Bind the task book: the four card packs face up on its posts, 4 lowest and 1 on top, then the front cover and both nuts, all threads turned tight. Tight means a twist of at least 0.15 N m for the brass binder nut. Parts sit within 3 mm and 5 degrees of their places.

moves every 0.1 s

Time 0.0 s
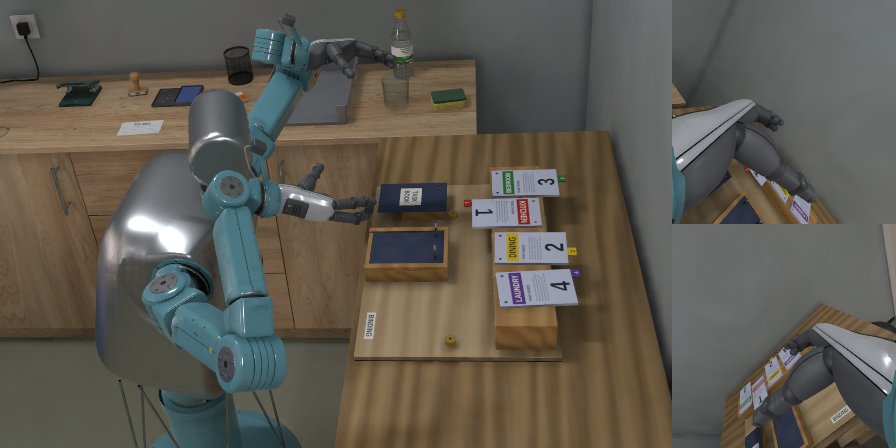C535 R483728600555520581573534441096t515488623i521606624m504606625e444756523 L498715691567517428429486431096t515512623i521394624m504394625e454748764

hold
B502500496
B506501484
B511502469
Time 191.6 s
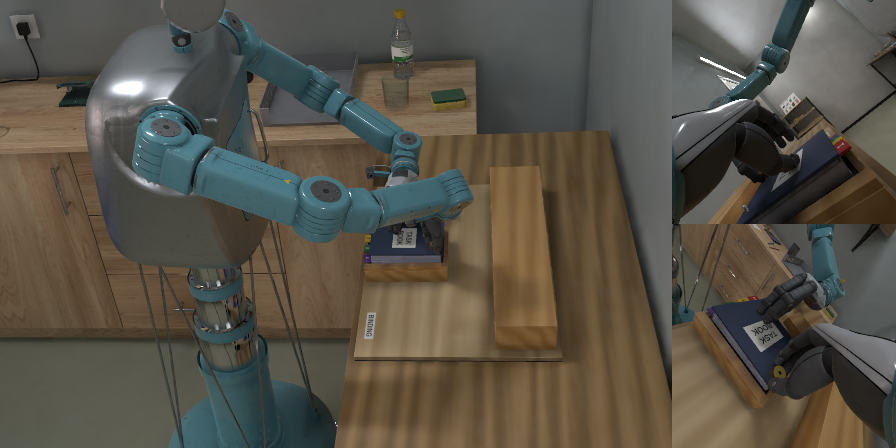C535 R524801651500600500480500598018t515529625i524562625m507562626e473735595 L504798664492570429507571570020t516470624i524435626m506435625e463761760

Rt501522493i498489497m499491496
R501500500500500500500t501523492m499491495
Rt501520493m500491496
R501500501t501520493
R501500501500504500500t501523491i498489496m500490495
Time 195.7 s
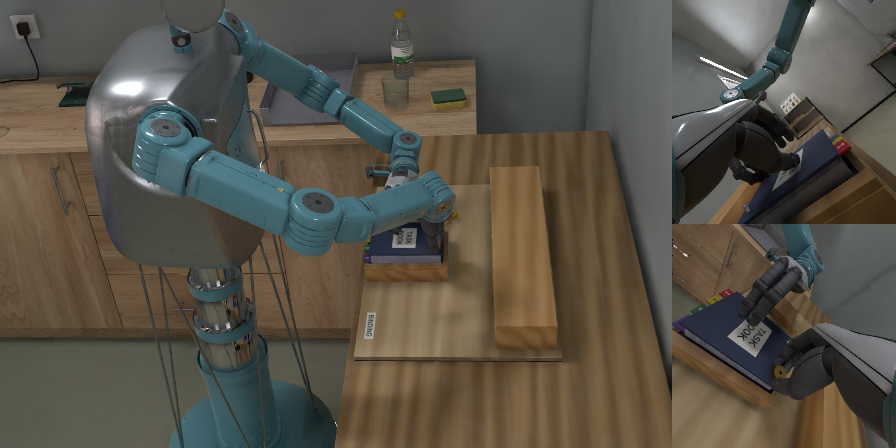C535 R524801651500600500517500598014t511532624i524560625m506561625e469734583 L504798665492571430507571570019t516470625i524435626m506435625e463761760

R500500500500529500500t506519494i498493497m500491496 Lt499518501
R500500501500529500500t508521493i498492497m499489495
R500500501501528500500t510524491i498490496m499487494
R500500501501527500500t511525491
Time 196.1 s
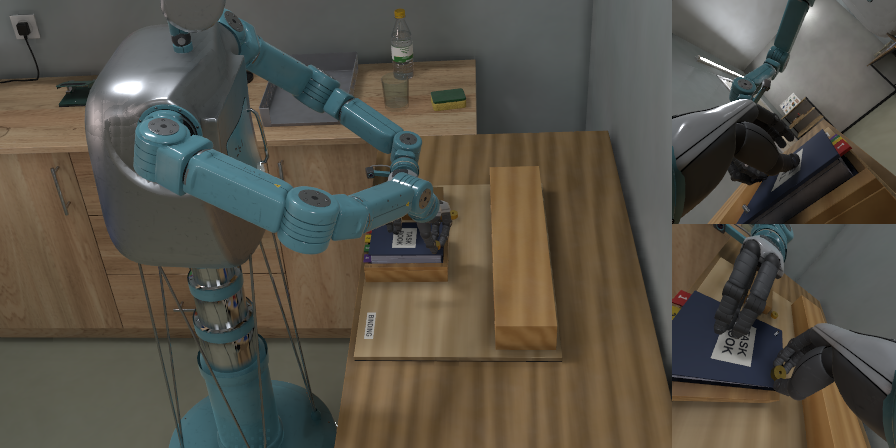C535 R524801651500600499555500583012t508533623i524559625m506560625e468729578 L504798664492571430507571570020t515470624i524435626m506435625e463761760

R501500501501519500500
Rt511524491 Lt499517501
hold
hold
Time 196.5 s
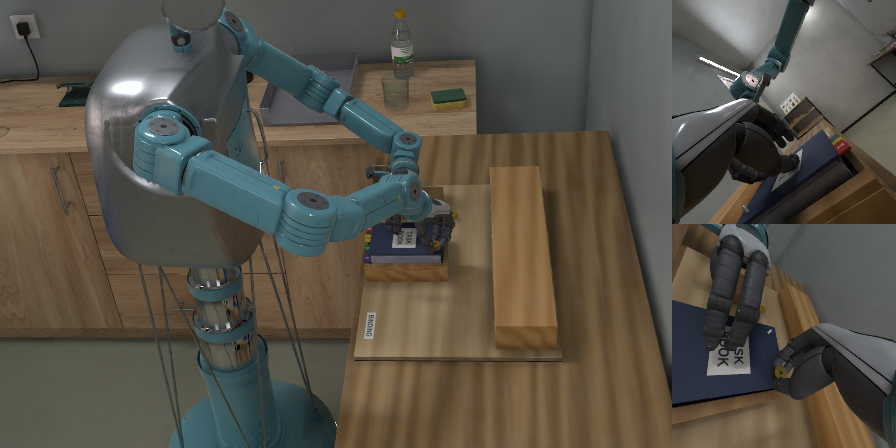C535 R524801651501600501571499570011t509533623i524558624m505561625e467730577 L504798664492571430507571570021t515471624i524435626m506435625e463761760

Lt499517502
Rt512525491
hold
R502500500500499500500t507514496i498495498m500493497
R502500500500494500500t500501500i500499500m500499500 Lt499516502
R501500500499486501500t499499500i500501500m500501500
R501500500499478501500t499499500i500502500m500501500
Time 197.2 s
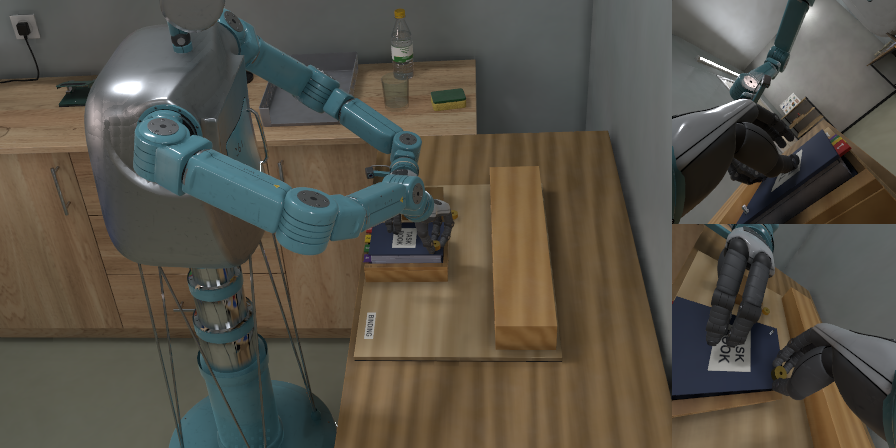C535 R524801651500600500564500577014t509531624i525559625m505562625e468728578 L504798664492571430507571570021t515471624i524435626m506435625e463761760

R501501499500472500500t500499500i500502500m500502500
R502500499500467500500t500498500i500503500m500502500
R501500499500462500500t502494499i500508500m500507499e503519520 Lt500515503
R500500500500461500500t507508499i499498500m501497499
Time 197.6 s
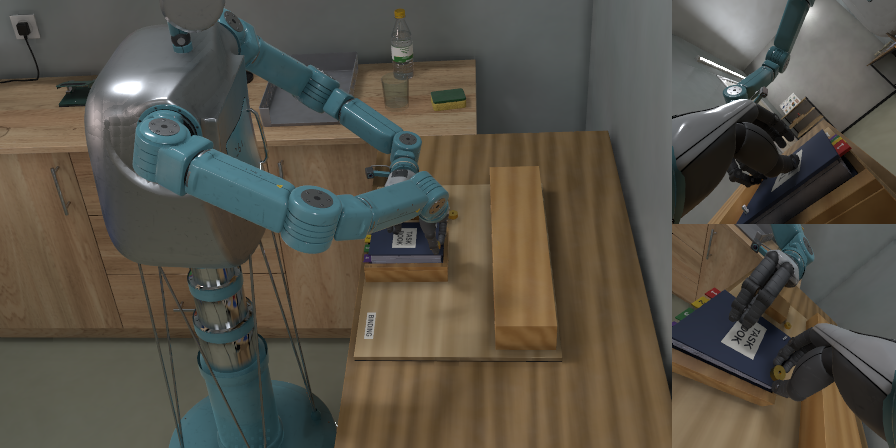C535 R524801651500600500523500597021t509529624i525563625m505565625e469732583 L504798664492571430507571570021t515471624i524435626m506435625e463761760

R499501500501468500500t507520495i498492498m501491497
R500500501500478500500t504500501i499501501m501501501
R500500501500489500500t502499501i500501501m500502501
Rt502509498i499496499m500497499
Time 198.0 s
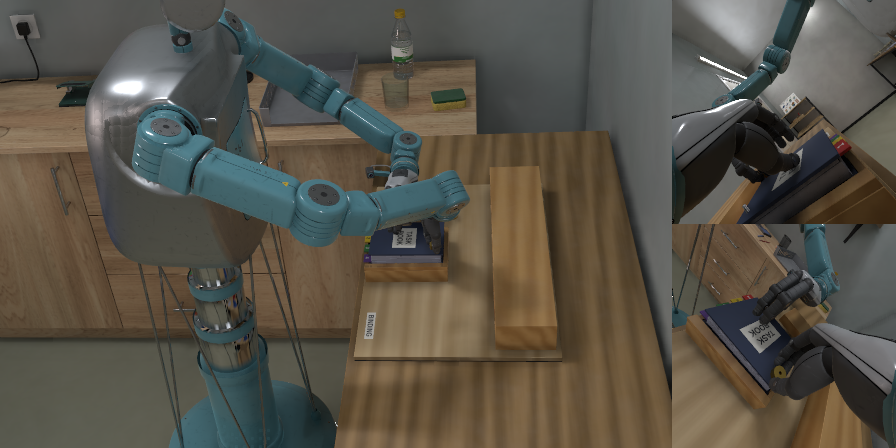C535 R524800651500600501490499599020t514530624i524564625m506565625e472735592 L504798665492571430507571570020t516470625i524435626m506435625e463761760

Rt503521493i499490497m499490496
Rt504527490i498487496m499487495 Lt499517501
Rm499490496
R500501501500502500500t504526490i498489496m500489496
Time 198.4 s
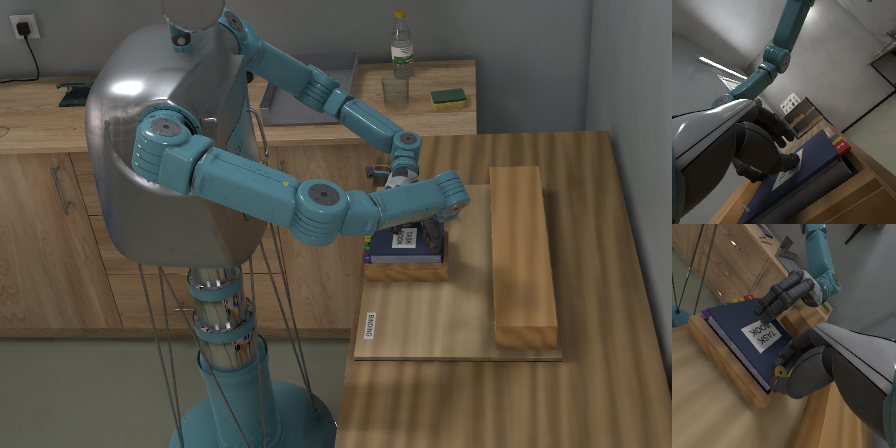C535 R524801650500600501489499599013t514532624i523560625m505561624e472735592 L504798664492571430507571570020t515470624i524435626m506435625e463761760

R501501501500506500500
R501501501499512499500
R501501501499521499500
R501501501500527500500
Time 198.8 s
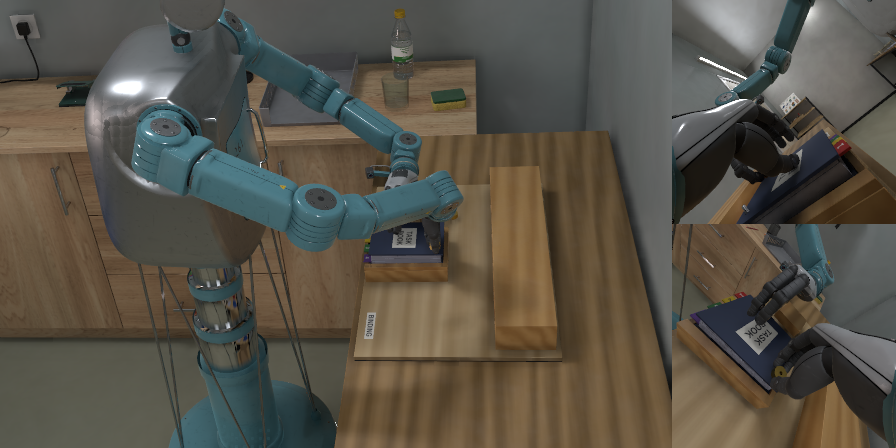C535 R524801651500600500506500600013t512532624i523559624m506562625e470735587 L504798664492571430507571570021t515471624i524435626m506435625e463761760

R501501501500529500500e495490479 Lt499516502
R502501501500529500500
R502501500500529500500t511526490i498491497
R501500500501529500500
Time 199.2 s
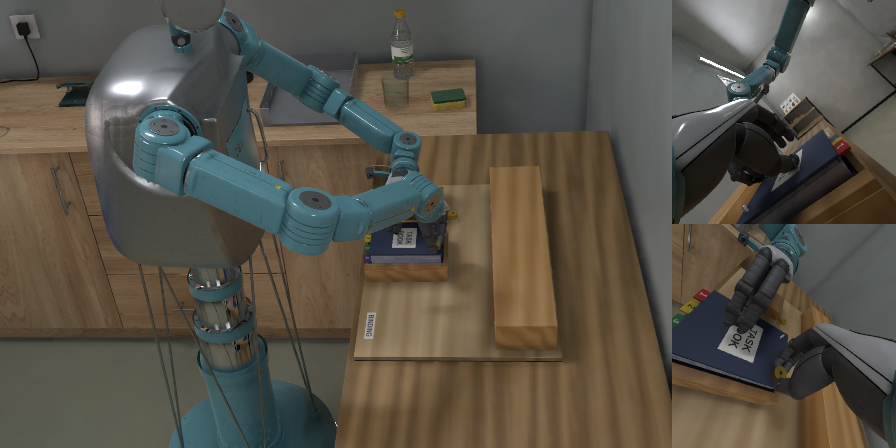C535 R524801651500600499545501589013t509533623i523559624m507562625e468730580 L504798664492571430507571570021t515471624i524435626m506435625e463761760

R501500501501529500500 Lt500516502
R501501501501525500500
R501500501500514500500t512526490i498490496m499488494
R501500501500505500500
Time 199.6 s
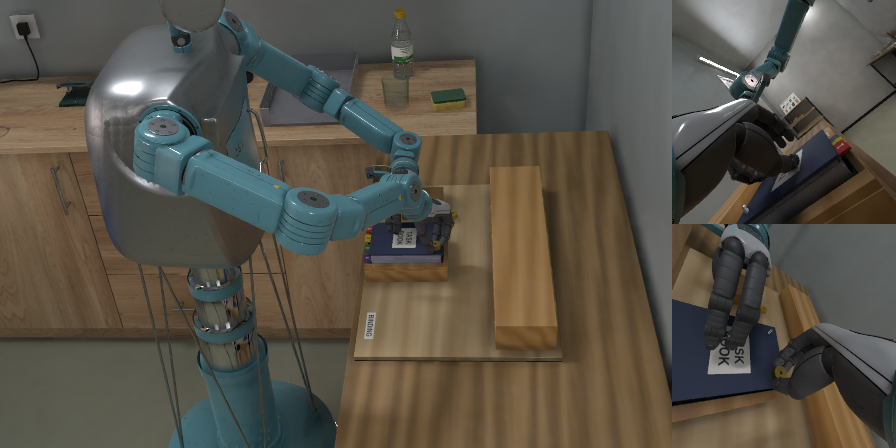C535 R524801651500600500571500571013t510533624i523559625m507563625e468729578 L504798664492571430507571570021t515471624i524435626m506435625e463761760

Rt513526490m499487494
hold
Lt500515503
Rt503525490
Rt502522492i499493498m499489495 L500506501
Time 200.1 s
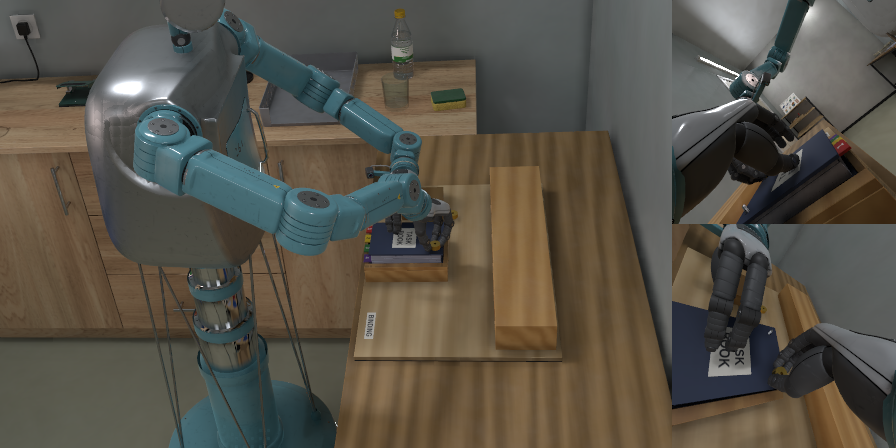C535 R524801651500600500571500570012t518533624i523558624m506562625e468729578 L504798664492571430507571570020t515470624i524435626m506435625e463761760

R503500499500497500500t501509497i500497499m500495498 L500501501
R504500498500492500500t501500500i500501500m500501500 L500495500
R504501497500483500500t500499500 L500495501
R503501498499474500500t499499500i499502500m500502500 L500498501t500511500
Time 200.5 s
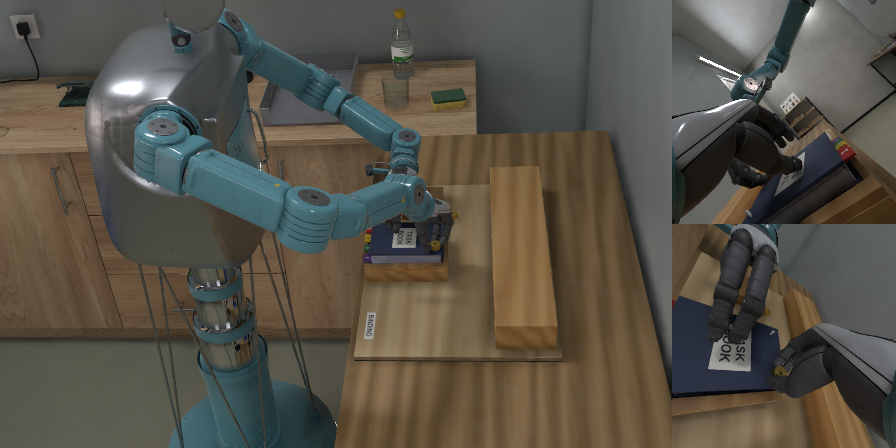C535 R524801651500600500562500579015t519531624i524560624m506563625e468728578 L504797664492571430507571571028t515478626i524435626m506435625e463760761

R503500498499469500500t499498500i500502500m500503500 Lt500507500
R502500499500465500500t499496500i500504500m500505500e502518516 Lt500505500
R501500500500461500500t497493499i500507500m500505500 L500501501t500503500
R499500501501464501500i500508500 Lt500501500
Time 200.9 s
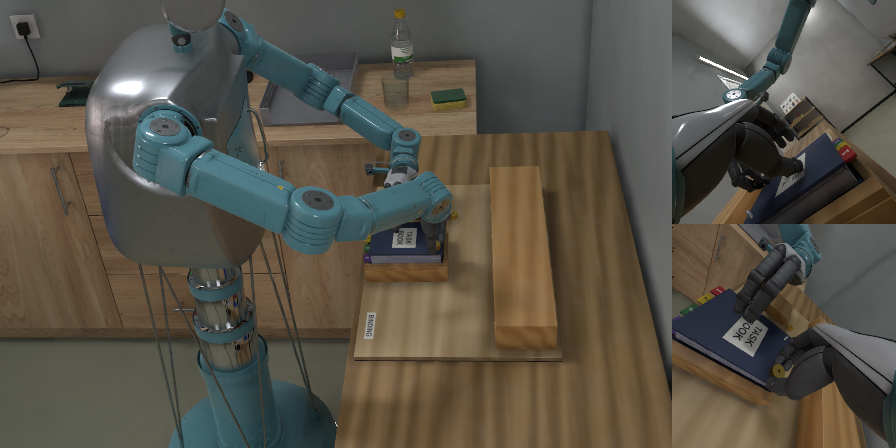C535 R525801650501600499525500597022t518528624i524564625m506567625e470733584 L504796664492571430507570571029t515479626i524435626m506435625e463760761

R499500501501471501500t497497500i500507500 Lt500499499
R500500501501482500500i500502500 Lt500498499
R500500500i500499501 Lt500497499
Lt500495500
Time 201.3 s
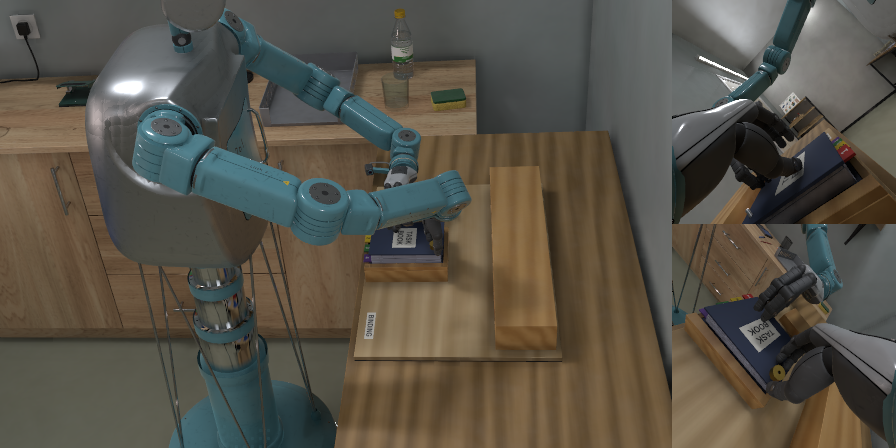C535 R525801651500600501489499599032t515524624i524571625m506569625e472735592 L504797665492571430507570571027t515477625i524435626m506435625e463760761

Lt500495500
Lt500496500
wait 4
Lt500499500
R501499500
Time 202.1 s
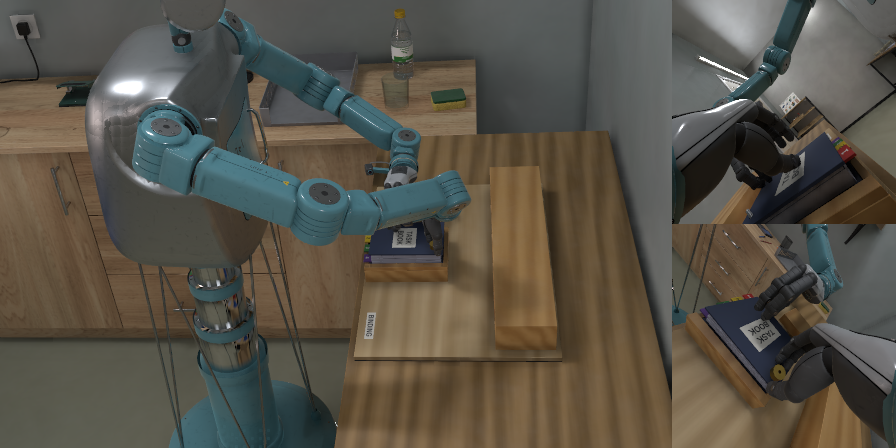C535 R525801651500600501489499599031t515524624i524570626m506569625e472735592 L504797665492571430507570571022t515472625i524435626m506435625e463760761

hold
R500500500
hold
hold
R499500500 L500504500
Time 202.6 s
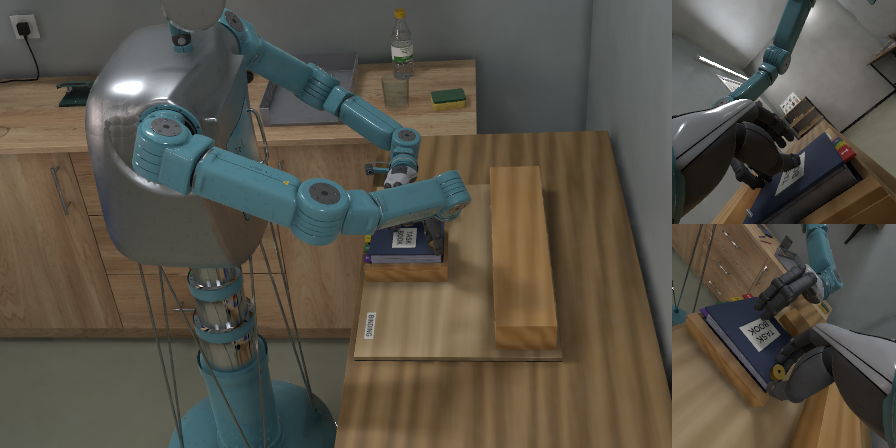C535 R525801651500600501489499599031t515524624i524570626m506569625e472735592 L504797665492571430507570571021t516471625i524435626m506435625e463760761

R498500501t500503500i500496500m500498501 L500508500
Rt500505500i500494500m500496501 L500509500
Ri500494499m500496500 L500507500
Rt500505500i500493500m500494500
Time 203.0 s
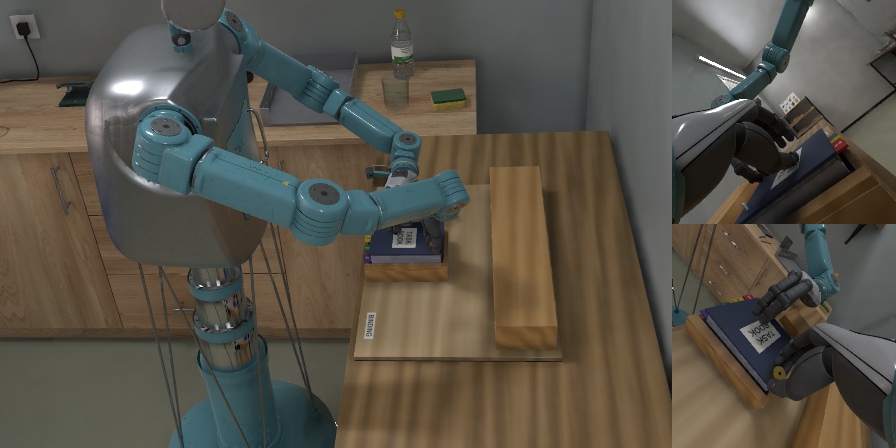C535 R524801651500600501490499599022t515528624i524564625m506566625e472735592 L504799665492571430507571570017t516467624i524435626m506435625e463761760

Rt500504500i500494500m500494500 L500504499t499505500
Rt500499500m500495500 Lt499506501
Ri500494500m500494500 Lt498507501
R500500500499504500500t500506498i500496498m500497498 Lt498508502
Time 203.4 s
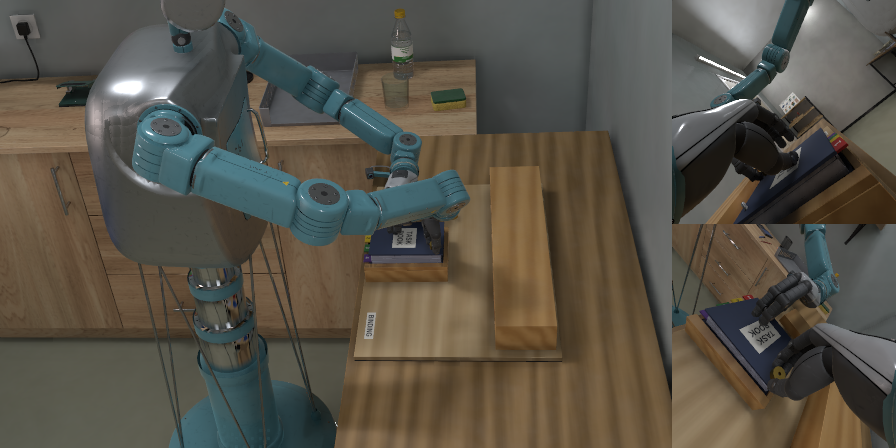C535 R524801651500600501490499599017t515527625i524559626m506560626e472735592 L504799665492571430507571570016t516467623i524435626m506435625e463761760

R500500499499510500500t501518495i499492497m500494497 Lt498509502
R501501499500519500500t503528490i498490495m499490494 Lt498510502
R501500499500525500500t503528490i497488495m499488494 Lt498511502
R500500500500528500500m499486494 Lt498511502
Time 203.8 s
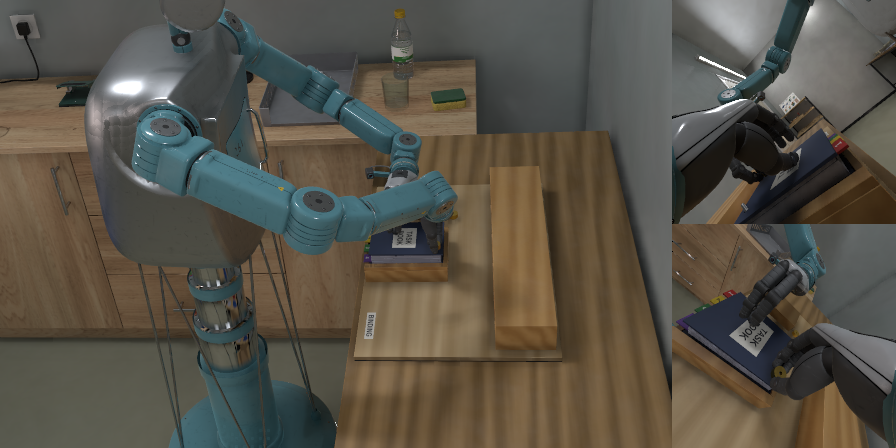C535 R524801651500600499518501598013t513532624i524558625m506561625e469734585 L504799665492571430507571570018t516468624i524435626m506435625e463761760

R501500501500528500500t505523492i497489496m499488494e496488481 Lt498511502
R501500501501529500500t507518494i498492497m500490495 Lt498512502
R502500500501529500500t509519494i498492497m500489495 Lt498512502
R502500500500529500500t510522492i498491497m500488495 Lt498513502
